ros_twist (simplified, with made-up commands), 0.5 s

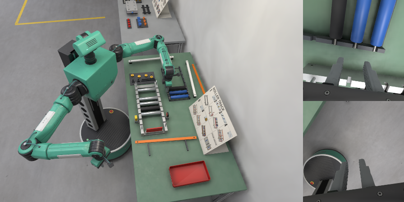R 489 -479 192, 0 0 -100, -2 -100 0, 22. L 514 320 87, 0 0 -100, 62 -79 0, 39. Base. Camera 908 -717 1350, -28 54 -80, 87 49 3

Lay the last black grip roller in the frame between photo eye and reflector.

right_twist: {linear: {x: 0.000, y: 0.001, z: 0.000}, angular: {x: 0.00, y: 0.00, z: 0.00}}
right_gripper: {position: 0.022}
left_twist: {linear: {x: 0.021, y: 0.129, z: -0.003}, angular: {x: 0.00, y: 0.00, z: 0.00}}
left_gripper: {position: 0.039}
cmd_vel: {linear: {x: 0.000, y: 0.000}, angular: {z: 0.000}}
